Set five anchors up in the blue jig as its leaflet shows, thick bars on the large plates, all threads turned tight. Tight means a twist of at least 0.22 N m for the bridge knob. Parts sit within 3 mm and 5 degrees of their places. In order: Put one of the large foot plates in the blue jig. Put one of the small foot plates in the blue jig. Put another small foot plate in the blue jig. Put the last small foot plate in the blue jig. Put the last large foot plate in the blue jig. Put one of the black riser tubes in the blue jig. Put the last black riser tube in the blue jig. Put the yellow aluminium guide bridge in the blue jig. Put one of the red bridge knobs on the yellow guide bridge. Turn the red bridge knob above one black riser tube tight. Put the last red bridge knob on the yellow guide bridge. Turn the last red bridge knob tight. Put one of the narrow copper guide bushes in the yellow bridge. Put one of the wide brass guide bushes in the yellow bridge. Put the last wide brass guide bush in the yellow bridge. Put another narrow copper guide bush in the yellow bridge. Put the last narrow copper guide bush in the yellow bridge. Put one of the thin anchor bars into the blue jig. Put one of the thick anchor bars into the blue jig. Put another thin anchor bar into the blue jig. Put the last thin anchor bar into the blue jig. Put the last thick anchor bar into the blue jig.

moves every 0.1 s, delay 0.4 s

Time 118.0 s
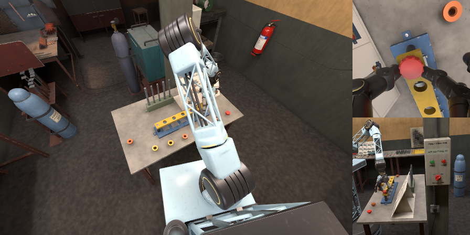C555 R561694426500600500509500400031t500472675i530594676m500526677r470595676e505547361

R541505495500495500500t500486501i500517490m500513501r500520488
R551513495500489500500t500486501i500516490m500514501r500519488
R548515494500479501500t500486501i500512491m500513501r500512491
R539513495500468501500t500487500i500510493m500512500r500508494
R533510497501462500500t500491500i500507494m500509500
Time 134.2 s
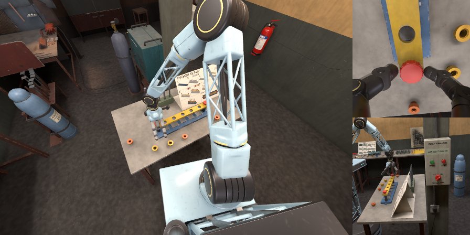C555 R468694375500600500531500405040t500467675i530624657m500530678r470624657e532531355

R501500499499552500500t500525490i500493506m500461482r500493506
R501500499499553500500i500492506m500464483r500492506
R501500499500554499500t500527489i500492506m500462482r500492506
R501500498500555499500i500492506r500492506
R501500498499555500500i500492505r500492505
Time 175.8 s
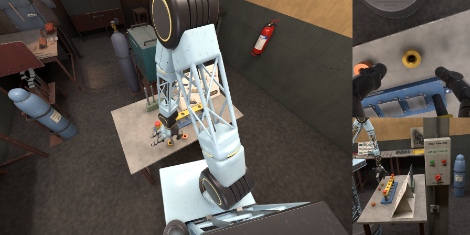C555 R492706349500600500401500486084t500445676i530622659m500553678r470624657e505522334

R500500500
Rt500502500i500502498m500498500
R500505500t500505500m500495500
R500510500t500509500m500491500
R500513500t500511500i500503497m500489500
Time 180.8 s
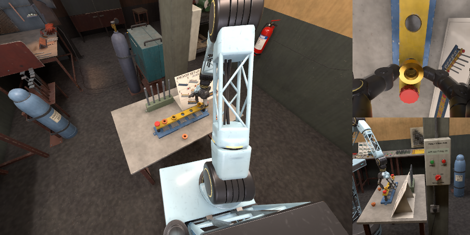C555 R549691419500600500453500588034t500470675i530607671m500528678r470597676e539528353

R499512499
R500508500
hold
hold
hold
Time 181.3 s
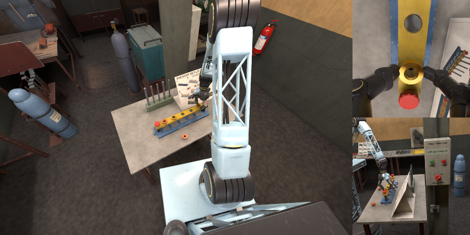C555 R549696419500600500453500588034t500470675i530607671m500527678r470597676e539530355

Rt500514496m500478493
Rt500501500i500501500m500499500
R500501500t500499500m500501500
R500499500
R500492500t500499500i500501500
R502483499500502500500i500498501m500500499
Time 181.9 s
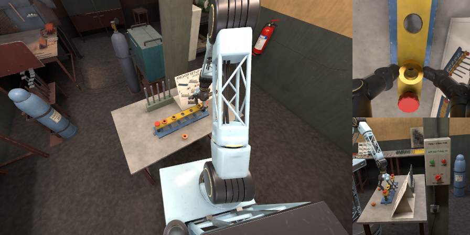C555 R549696419500600500453500588035t500469675i530607671m500527677r470597676e539531356

R508475497500507500500t500496500i500501500m500504500r500502499
R516473495500512499500t500491500i500507495m500510500r500514492
R526477492500517499500t500488500i500517488m500512501r500517490
R534485489500522500500t500487500i500514489m500513500r500516490
R542497486499524500500t500487500i500507495m500512500r500514490
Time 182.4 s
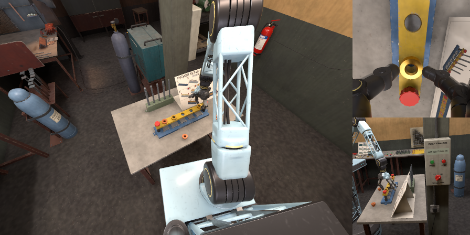C555 R550692419500600500455500590038t500467675i530605672m500529677r470597676e539529354

R546507486499524500500t500487500i500505496m500512500r500512491
R546516486500517500500m500509500
R544522486500508500500i500506495r500505496
R537531488500503500500i500505495
R528538491
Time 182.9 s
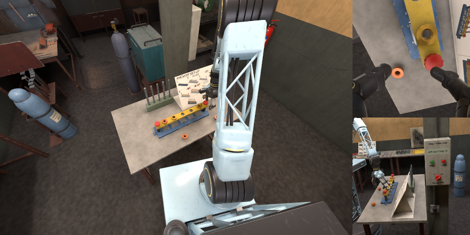C555 R567684413500600500491500600070t500452676i530616664m500546678r470618663e542523347

R518539494i500503497
R511535496i500505496
R504528498i500505496e507518516
R501519499i500505496
R500509500i500501499
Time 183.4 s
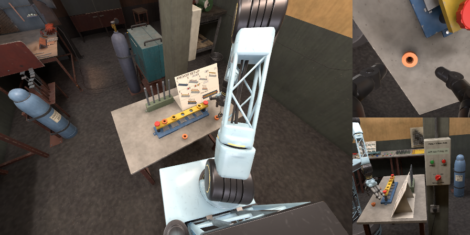C555 R587700406500600500504500600084t500445676i530620661m500553678r470624657e556530354

hold
hold
hold
R499505500t500502500m500498500
R499510500t500506500m500495500
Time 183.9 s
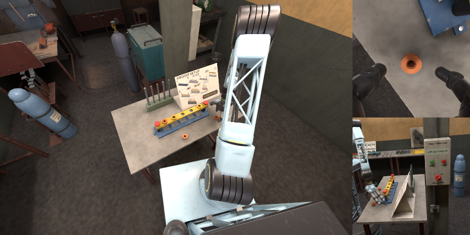C555 R589711406500600500504500600084t500445676i530624657m500553678r470624657e561539362

R499513500t500509500m500491500
R500513500t500511500m500489500
R500513499t500512500m500488500
R500511500t500512500m500488500
R500506500t500512500m500488500
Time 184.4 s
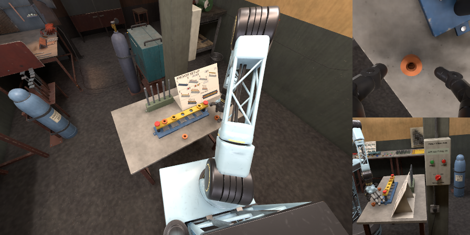C555 R589713406500600500504500600079t500447676i530624657m500550678r470624657e561540363

Rt500512500m500488500
Rt500512500m500489500
Rt500503499m500496499
Rt500509497i500497503m500484495r500497503
Rt500519493i500493506m500469487r500493506
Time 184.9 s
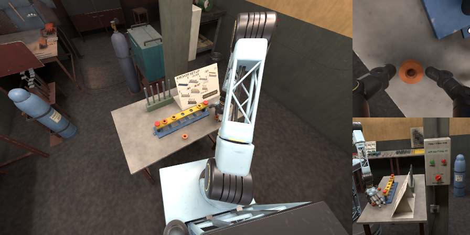C555 R589719406500600500504500600046t500463676i530624657m500533678r470624657e563544366

Rt500526490i500493506m500461482r500493506
Ri500492506r500492506
Rt500527490i500492506m500461482r500492506
Ri500492506r500492506
Ri500492505r500492505
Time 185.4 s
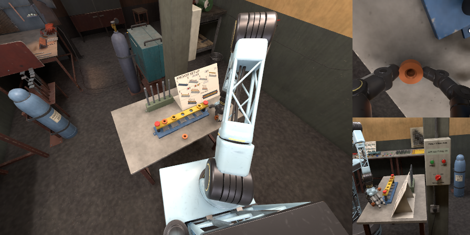C555 R589719406500600500504500600035t500469675i530621661m500527677r470621661e563544366

R500498500i500492505r500492505
Ri500493504r500493504
Ri500493504r500492504
hold
Ri500494503r500494503
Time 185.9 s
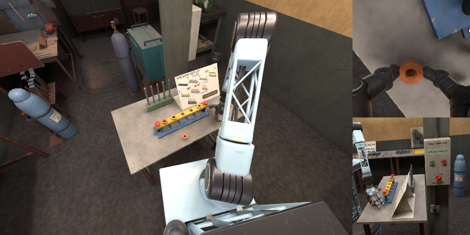C555 R589719406500600500504500600034t500470675i530609669m500527677r470609669e563544366

R500493500r500494503
R500480500
R497465500i500497501
R492451500
R483444501i500497501r500499500
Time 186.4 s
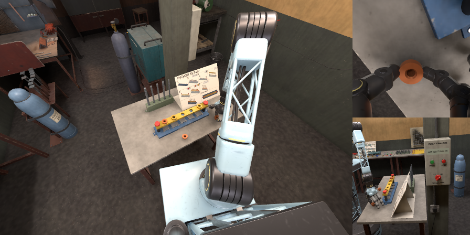C555 R589718406500600500504500600034t500470675i530601674m500527677r470600674e563544366

R475443502
R463448502
R454456503499499500500
R446465504499494499500
R441473504499485499500
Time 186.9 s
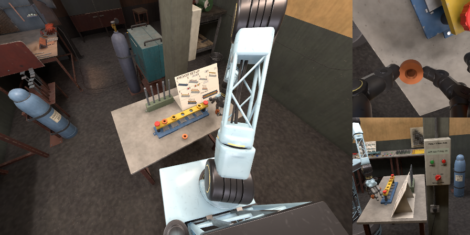C555 R583696406500600501504499600034t500470675i530595676m500527677r470595676e556530354

R441483504499479500500e475492486
R444496504499477501500e479498495
R449511503500478501500e484506506
R457525503500480500500e488513516
R469530502500485500500e491516520
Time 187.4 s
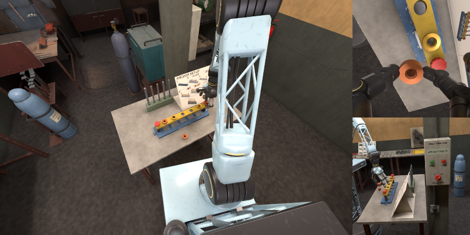C555 R557676408501600501489499599034t500470675i530595676m500527677r470594676e539517339

R482527501500491501500e495515518
R492517500500496501500e499509512
R498507499
hold
hold
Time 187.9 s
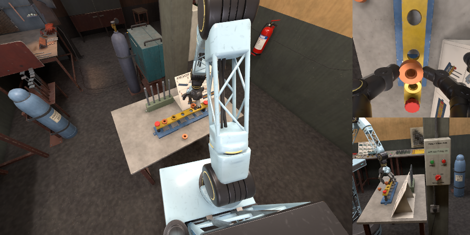C555 R534686410501600500455501590034t500470675i530595676m500527677r470595676e529521343

hold
R499504500
R497508499
R498508499
R499505500501499500500
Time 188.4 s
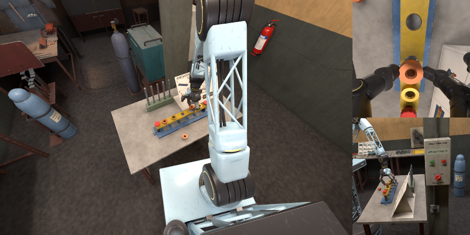C555 R533689410500600500454500589034t500470675i530595676m500527677r470595676e529524346

R500505500
R500507500
R500509500
R500509500
R500506500
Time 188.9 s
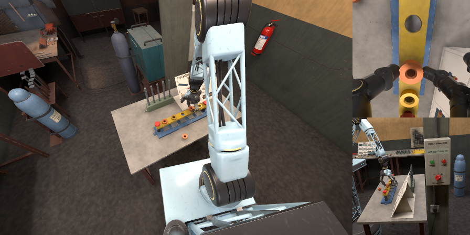C555 R532693410500600500453500588034t500470675i530595676m500527677r470595676e529526348

hold
hold
Rt500520493m500470488
R500500500t500507498m500489497
Rt500499500m500500501
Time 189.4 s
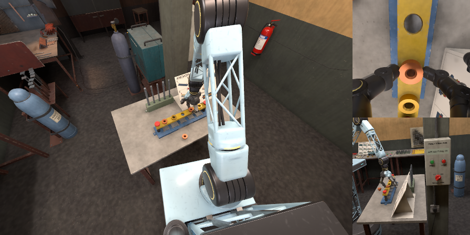C555 R532696410500600501453499588034t500470675i530595676m500527677r470595676e529528351

R500499499m500501500
R500492498
R499485495t500499500m500500499
R496482484t500497500m500501499
R492485471499502500500t500493500i500510495m500507500r500510495
R488488459499510500500t500489501i500517491m500511501r500519489
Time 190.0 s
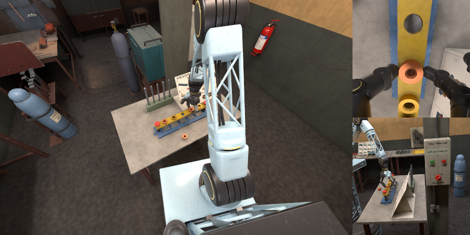C555 R532696409500600501453499588039t500468675i530595676m500530678r470595676e529528351

R486492453500520500500t500487501i500517490m500513501r500520489
R487496454500533500500t500486501i500516489m500513501r500519487
R489500458499543500500t500487500i500514489m500513500r500512491
R490506463499547500500t500490500i500511492m500511500r500508493
R490512465499547499500i500507495r500505496
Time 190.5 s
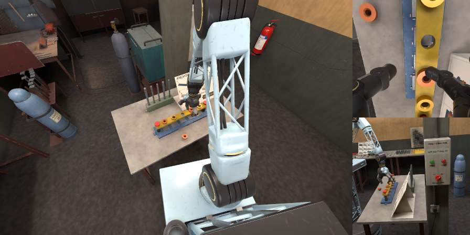C555 R528688395500600501462499593053t500461676i530606670m500537678r470606670e527520340

R490521466499545499500i500503497
R490530468499540500500r500502499
R493536472499524500500i500501499
R495537478500508501500i500505496e510521534
R495530486i500505496e517519533
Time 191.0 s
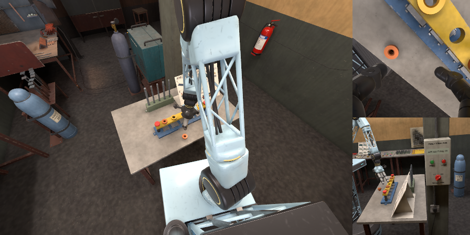C555 R522691374500600501542499591083t500446676i530624658m500552678r470624658e516515330

R498521492r500501499e518515526
R499510497r500502498e513508515
Re508502505
hold
R500500500
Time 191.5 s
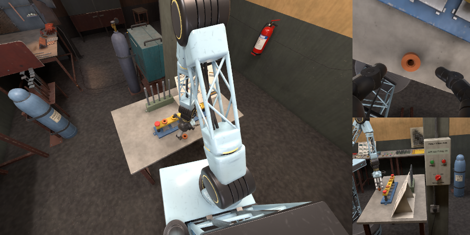C555 R519709362501600500567499574084t500445676i530625657m500553678r470623658e514525343

R500501500t500501500i500501499m500498500r500502498
R501505501t500505500m500495500
R502509501t500508500m500491500
R502513501t500511500m500489500
R501514500t500512500m500488500
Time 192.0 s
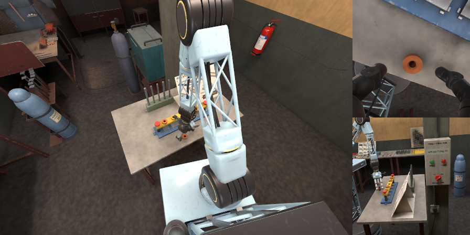C555 R518710362500600500567500574084t500445676i530624658m500553678r470623659e518527347

R501513500t500512500m500488500
R500510500t500512500m500488500
R500506500t500512500m500488500
R500502500t500512500m500488500
Rt500504499m500495499r500502498
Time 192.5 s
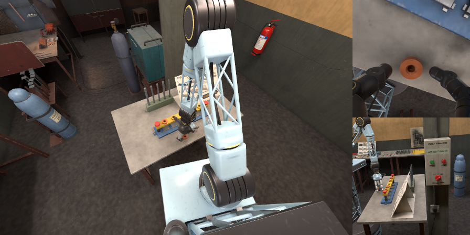C555 R519716362500600500567500574060t500456676i530623659m500540678r470622659e523532353

Rt500511496i500499501m500482494r500499500
Rt500520492i500496504m500468486r500496503
Rt500526490i500492507m500461482r500494505
Rt500526490i500491507m500461482r500494504
Rt500527490i500492506m500460481r500495503
